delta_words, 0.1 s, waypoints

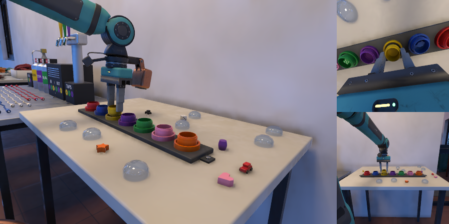R -164 140 635, -4 100 -5, -70 0 71, 42. Camera 191, 1 23 97, 100 -4 0

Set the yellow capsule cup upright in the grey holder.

R down 9 tipnear 3 tipleft 3 close 2
